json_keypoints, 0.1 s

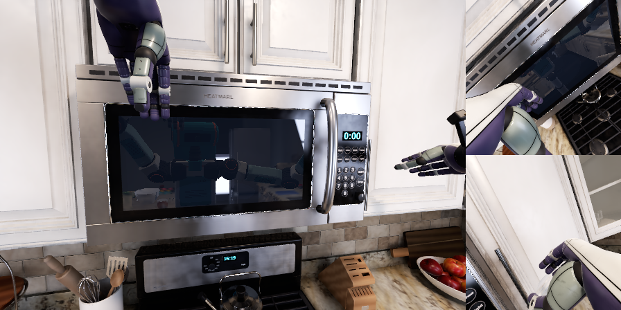R 545 -587 1593, 85 29 -43, 38 -92 13, 44, tips 15 18 122, 21 77 123, 4 77 123, -12 78 120, -27 77 107. L 399 42 1707, 0 0 -100, -100 0 0, 93, tips 15 10 122, 21 -103 119, 4 -105 123, -13 -106 119, -28 -101 98. Camera 117 -17 1665, 98 -18 -9, -18 -98 0
{"right": {"points": [442.4, -622.2, 1644.7, 532.9, -558.1, 1589.0, 557.0, -616.4, 1597.5], "thumb": [14.9, 18.4, 122.1], "index": [21.2, 77.0, 123.0], "middle": [4.0, 77.0, 122.8], "ring": [-12.4, 77.5, 119.8], "little": [-26.9, 77.4, 106.8]}, "left": {"points": [398.6, 42.5, 1826.7, 342.4, 42.4, 1706.5, 455.5, 42.4, 1706.8], "thumb": [15.0, 9.7, 122.0], "index": [21.3, -103.4, 119.1], "middle": [4.0, -104.9, 122.9], "ring": [-12.6, -105.6, 119.4], "little": [-28.4, -101.5, 98.4]}}

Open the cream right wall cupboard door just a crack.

{"right": {"points": [460.7, -615.9, 1630.6, 558.7, -554.5, 1585.2, 577.4, -615.4, 1588.0], "thumb": [15.0, 18.2, 122.1], "index": [21.2, 77.6, 123.0], "middle": [4.1, 77.1, 122.8], "ring": [-12.4, 77.4, 119.8], "little": [-26.7, 77.2, 106.8]}, "left": {"points": [395.3, 48.1, 1826.3, 338.9, 48.0, 1706.2, 452.0, 48.0, 1706.3]}}
